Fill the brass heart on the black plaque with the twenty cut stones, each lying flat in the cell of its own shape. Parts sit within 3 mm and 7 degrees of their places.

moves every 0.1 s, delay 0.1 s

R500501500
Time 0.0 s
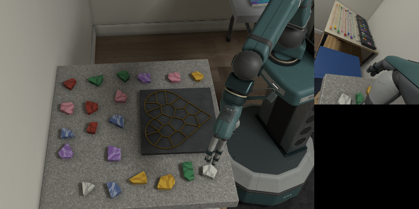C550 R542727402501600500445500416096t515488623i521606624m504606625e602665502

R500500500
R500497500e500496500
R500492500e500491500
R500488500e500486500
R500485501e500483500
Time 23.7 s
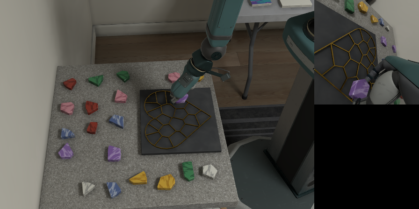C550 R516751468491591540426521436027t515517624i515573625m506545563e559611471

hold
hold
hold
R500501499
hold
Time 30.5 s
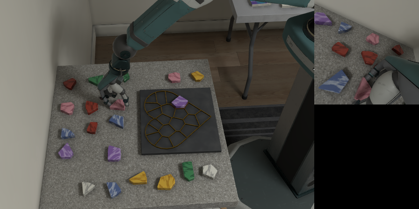C550 R464758465533592480411537525035t515512625i515581625m506543574e541643475

R501491500
R500487500500501501500
R501492501499501506500
R502499503499500513500
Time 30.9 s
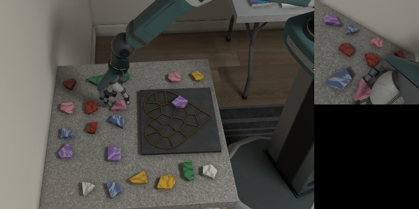C550 R464754464534592483410538520035t515512625i515581625m506543574e542641475

R503504505499500519500
R504504505499500521500
R504505504499500520500
R504505503500499516500
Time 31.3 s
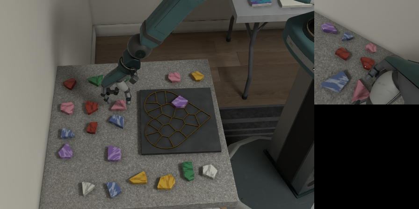C550 R464754466512598482403515520035t515512625i515581625m506543574e545633476

R502504502500499509500
R500502501500500504500
hold
hold
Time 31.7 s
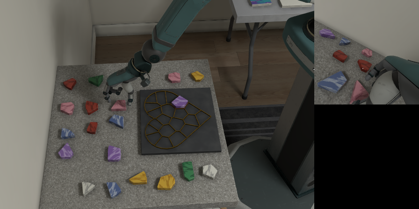C550 R465755467497598482402500519035t515512625i515581625m506543574e545632476

R500507499504494499500t500504500i500495500
R501513499508489498500
R501515500506491499500t500504500i500495500
R501512500t500504500i500495500
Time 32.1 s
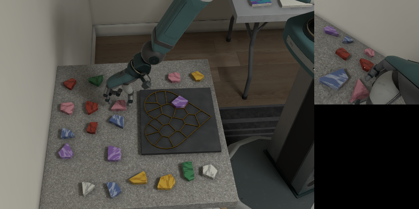C550 R465758467499599488401500512031t515514625i515578625m506543574e544634476

R500507500500500500500t500504500i500495500
R500503500t500504500i500495500
Rt500500499i500499500
R500502500501499500500t500504499i501496499m500500499
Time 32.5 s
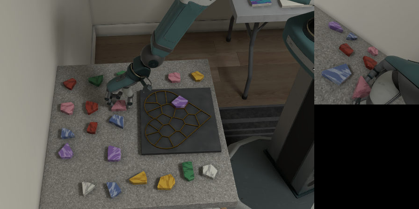C550 R465761467499599489400500509026t515518625i515574625m506543574e544636476

R500502499505494500500t500508499i501492499m500500497
R500501498509487500500t500511498i501490498
R501501497513481501500m500500497
R501501497516478502500t500511498i501489498m500500497
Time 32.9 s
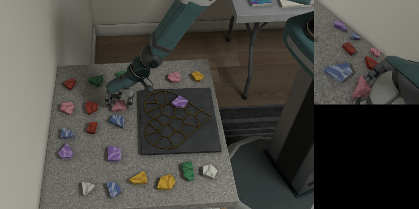C550 R465761467500600496400500500024t515519624i515573625m506543572e544636475

R501502497517476503500m500500497
R502502497517476504500t501510499m500500497
R502502497515480505500m500500497
R502500498511485505500
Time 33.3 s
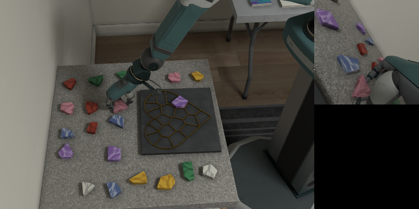C550 R465761466494598519405500467023t515519624i515572625m506543568e544636473

R501493499507491503500m500500497
R503484500
R516474497500499499500
R532471493499500497500m500501498
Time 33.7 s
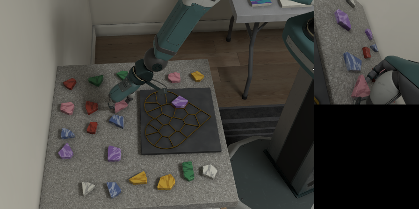C550 R466758466486595528412500453023t516519624i515572625m506543565e545633472

R548480490499499495500
R558493488499498493500
R562500487499498493500
R563501487499498493500
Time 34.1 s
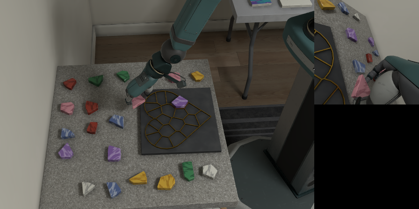C550 R484749462491596527412505452024t516519624i515572625m506544563e553619470

R564501487500497493500
R564502487500496493500
R564502486500496493500
R562502486500496493500
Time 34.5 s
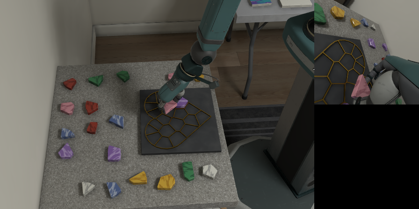C550 R510749457498596526416512448024t516519624i515572625m506544563e560611467

R554504488500496494500
R543507490500496495500
R524506494
R509504497
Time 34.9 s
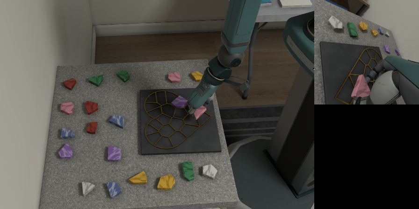C550 R533750452503596526420518443024t516519624i515572625m506544563e564607462

hold
hold
hold
hold
R500503501499500502500
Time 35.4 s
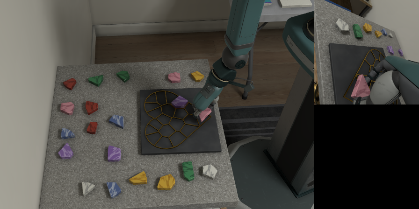C550 R535751451505596526421519442024t516519624i515572625m506544563e564607461

R500506502499500504500
R500509502
R500510501
R500510500
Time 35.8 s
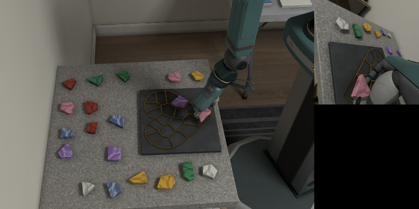C550 R535753452501597525420516442024t516519624i515572625m506544563e562610460

R500508500
R500505500
R500503500500500501500
R500503500499500503500
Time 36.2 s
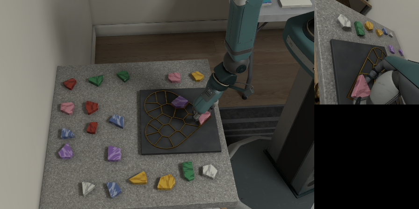C550 R535756452501597525420516442024t516519624i515572625m506544563e560612460

R501503501498500506500
R502503501498500507500
R502503501498500507500
hold
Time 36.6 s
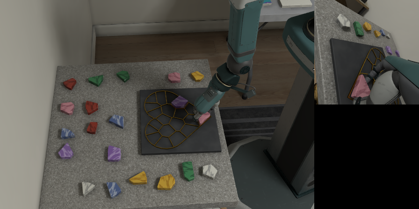C550 R535757452494597523419509442024t516519624i515572625m506544563e558615459

R501501500
hold
hold
Rt500508499i501493499
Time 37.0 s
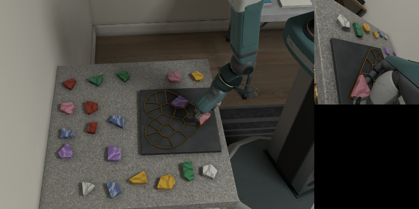C550 R535757452491597522419506442024t516519624i515572625m506544563e557616459

R500500500t500503500i500498500
R500499500t500499500i500501500
R500497500t500497500i500503500
R500493500t500495500i500504500
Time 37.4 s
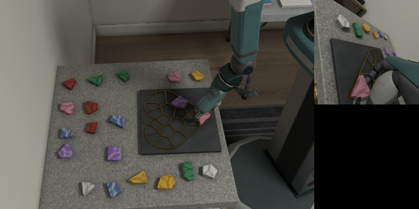C550 R535757452491597522419506442025t515518625i515573625m506544563e558615459

R500489501
R501486501t500498500i500503500m500499505
R499485502500501500500i500502500m500499507
R488490510498508497500i500502500m500499509
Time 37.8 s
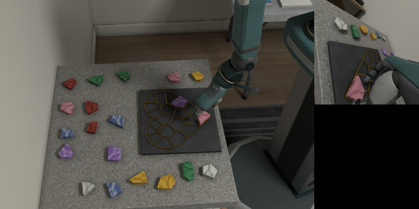C550 R535752452491597522419506442031t515514625i515577625m506544564e561611460

R476496522496517493500m500500506
R464500534493526491500m500500504
R457501543492531490500
R455501547491533490500
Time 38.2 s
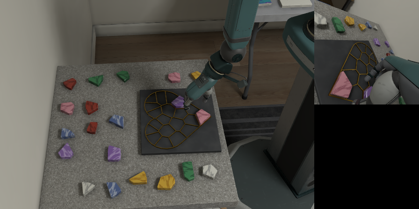C550 R527749460503598517409510461031t515514624i515578625m506543573e562607468

R454500549491532491500m500500501
R454501550491531492500
R455501550492530493500
R455501550492529494500
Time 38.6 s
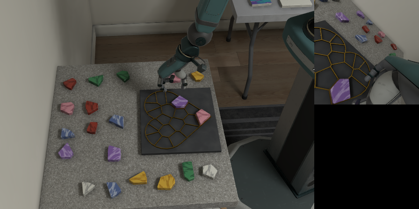C550 R509749478521598499402521504031t515514624i515578625m506543574e559610481

R456501549492528495500
R457502549493527496500
R458502548493526496500
R464502541494522497500
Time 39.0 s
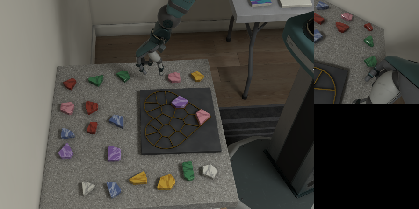C550 R491749497524594478414531540031t515514624i515578625m506543574e554618492

R472501532496516498500
R485501519498509499500
hold
hold
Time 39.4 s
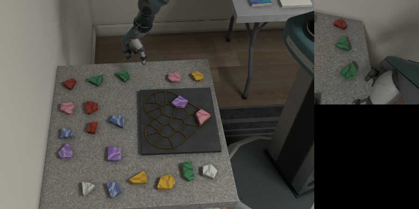C550 R479749510521592466427538557031t515514624i515578625m506543574e550627499

R500501500
B501500500
B510500500
R500501500 B524500500
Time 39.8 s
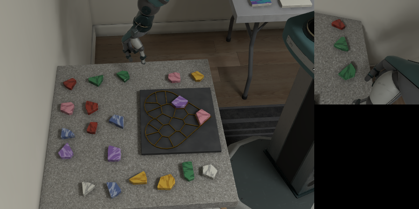C550 R479749510521592466427538557031t515514624i515578625m506543574e550627499

B535500500
B534500500
B523500500
hold
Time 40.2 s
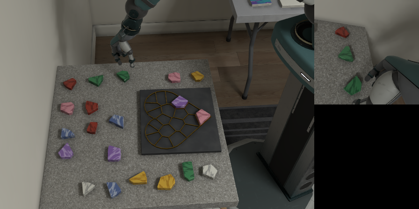C550 R467750506521592466427538557031t515514624i515578625m506543574e539627494

hold
hold
hold
hold
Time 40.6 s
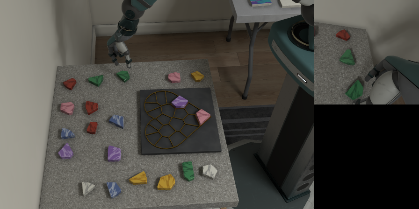C550 R466749505521592466427538557031t515514624i515578625m506543574e537627494

hold
hold
R500514500
R500526500
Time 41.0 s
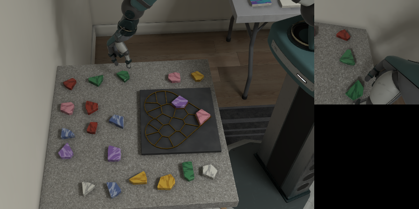C550 R466749505521592466427538557031t515514624i515578625m506543574e537627494

R500525500
R501515498501498500500
R503507491503488499500
R504503484505478498500
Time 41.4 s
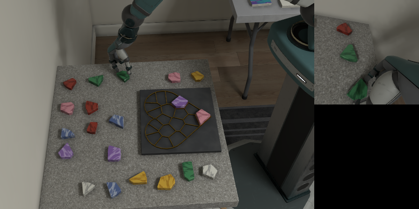C550 R466757505521592466427538557031t515514624i515578625m506543574e535633494

R505501482507471497500
R506500483508467497500
R509500485508465497500
R512501486508465498500
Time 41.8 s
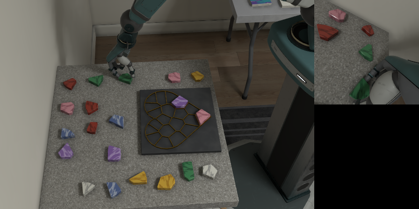C550 R469758499534593486411537528032t515514624i515579625m506543574e534632490

R514502489508467499500
R516501491508470500500
R518501493507473501500
R518501496506478501500
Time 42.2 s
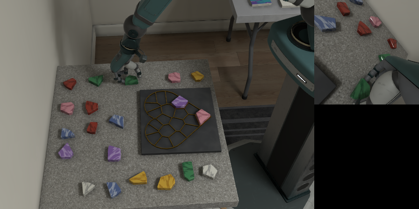C550 R474758496536592514408537489032t515514624i515579625m506543574e535629486

R511499498504487501500
R504496499
R501491500500499500500
R500487500500501500500
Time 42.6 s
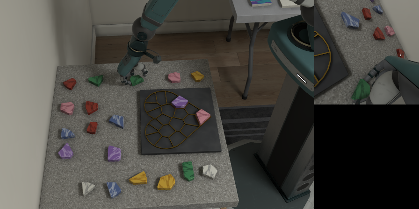C550 R479757495530592527412537472032t515514624i515579625m506543574e536625485

R499486502498509502500
R499490504495518504500
R499500506492527506500
R499508507490532508500
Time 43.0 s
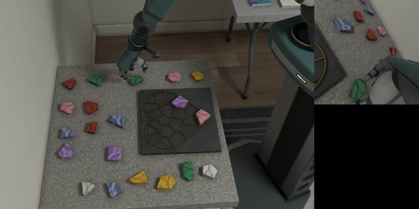C550 R479752495530593520408534482032t515514624i515579625m506543574e539621486

R500509507489534509500
R501505507489534511500
R502503507488533513500
R503502507487532515500
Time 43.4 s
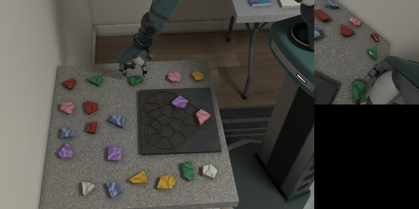C550 R478754497521598493405522523032t515514624i515579625m506543574e539621489

R503502506487531516500
R504502506486529518500
R504503506486528521500
R505504505486525523500
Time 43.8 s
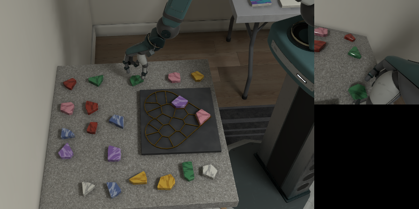C550 R478754499490595472421509560032t515514624i515579625m506543574e540621491

R504506503487520522500
R503507502490514518500
R502506502494508511500
hold
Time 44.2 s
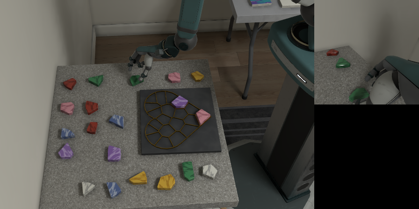C550 R478755500453581464440501580032t515514624i515579625m506543574e536629494

R500501500
hold
R501502500499501502500t500505500i500495500
R505509499494506511500
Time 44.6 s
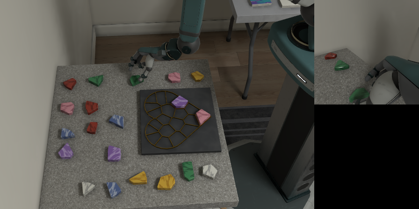C550 R478756500449578464442500582031t515514624i515579625m506543574e536630494

R509515499489511518500t500505500i500495500
R507517499491508514500t500504500i500495500
R503514500t500504500i500495500
Rt500504500i500495500
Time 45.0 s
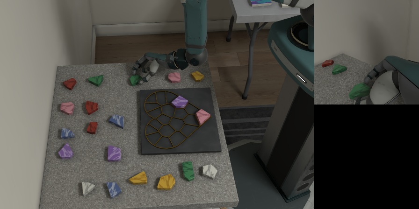C550 R480760500432563462451500587023t515520625i515572625m506543574e532641495

Rt500504500i500495500
R500501500t500505500i500495500
Rt500503499i500497499
R499501500503497495500t500506498i501494498m500500498
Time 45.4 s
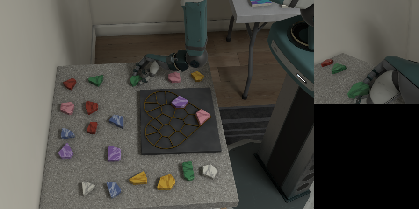C550 R480761500432563462451500587018t515523625i515569626m506543574e531643495

R498500500507494488500t500510497i501490497m500500497
R496499500511489483500t500510498
R496498499514485481500m500500497
R495498499516482481500m500500497
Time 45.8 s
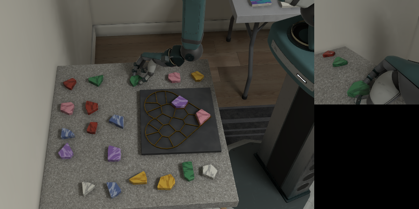C550 R480761500449578464442499581017t516524624i515568625m506543571e533637495

R495498499516481482500m500500497
R495499499516479484500m500500497
R495499499516478487500
R495500498516477489500m500500497
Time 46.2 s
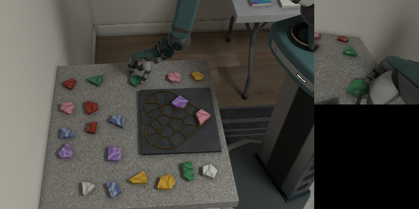C550 R479761500479594474421499561016t516524624i515568625m506543568e536629493

R496500497516476491500
R497500497517476492500m500500497
R497501497517475494500
R498501497517475496500
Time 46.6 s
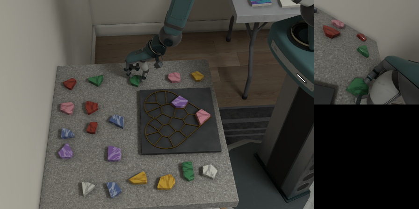C550 R478761499497600494405500531016t516524624i515568625m506543565e537626491

R498502496517475497500m500501499
R499501496517476499500
R499502495518476500500
R500502496518476502500
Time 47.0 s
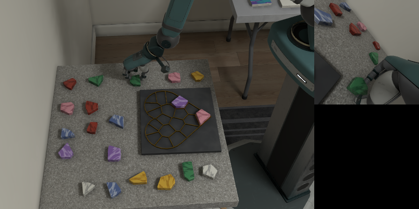C550 R478761499499598518400500496016t515525624i515568625m506544563e536626489

R501503496519477504500
R502502496517481505500t500509498i502490498m500501499
R502501497513485504500
R501493499508492502500
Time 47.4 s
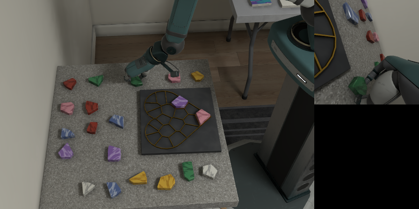C550 R478761498485590540406500466016t515525624i515567625m506545563e535628487

R502484498
R513474490500498498500
R527471479499497495500
R540480469499495493500
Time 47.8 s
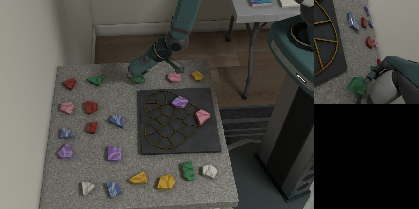C550 R481753495483589543409502459017t515525624i515567625m506545562e538622485

R549493462498493491500
R552500459498492490500
R553501459499491489500
R554501458499490489500
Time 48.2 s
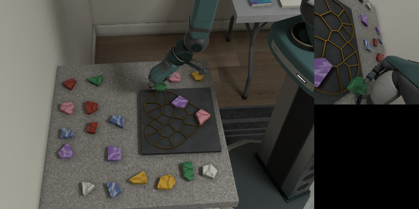C550 R501749480490591540414512450017t515525624i515567625m506545562e545611477

R552502459499490490500
R546506463499490491500
R536508471500492493500
R521507482500495495500
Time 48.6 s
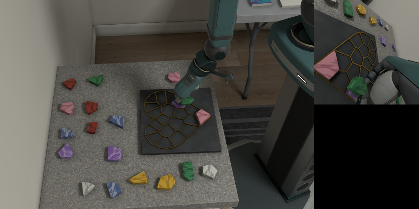C550 R521750465496592538424522438017t515525624i515567625m506545562e549607467

hold
hold
hold
hold
hold
